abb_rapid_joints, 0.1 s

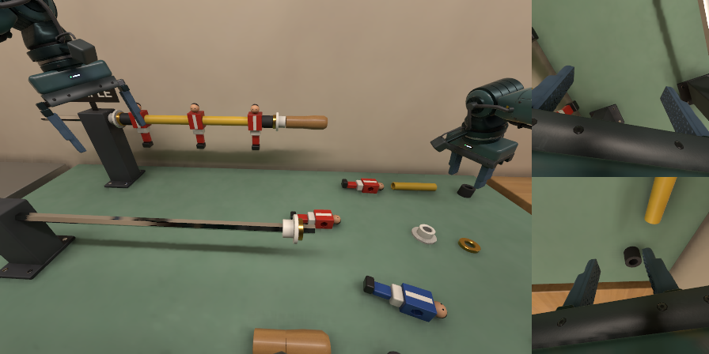R joints 115 44 -124 58 -87 83 -99, 591 -480 87, 12 -33 -94, 95 31 1, 54. L joints 137 50 -125 71 -53 96 -109, 500 350 219, 5 -21 -98, -80 58 -17, 110. Torso joints 245. Base. Head 4 33. Camera 118 6 373, 83 5 -55, 7 -100 0
T_ROB_R: MoveAbsJ [115.2,44.3,-123.5,57.8,-87.1,82.9,-98.6], vmax, fine, tool0;
T_ROB_R: g_MoveTo 54.5;
T_ROB_L: MoveAbsJ [136.9,49.5,-124.7,71.0,-52.9,96.3,-109.4], vmax, fine, tool0;
T_ROB_L: g_MoveTo 110.0;
Set_torso [244.9];
Set_base [0.0,0.0,0.0];
Set_head [3.7,33.2];

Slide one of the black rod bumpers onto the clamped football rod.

T_ROB_R: MoveAbsJ [112.6,43.6,-124.4,55.0,-94.6,77.0,-101.5], vmax, fine, tool0;
T_ROB_L: MoveAbsJ [136.9,49.5,-124.7,71.0,-52.9,96.4,-109.4], vmax, fine, tool0;
Set_head [3.7,33.1];
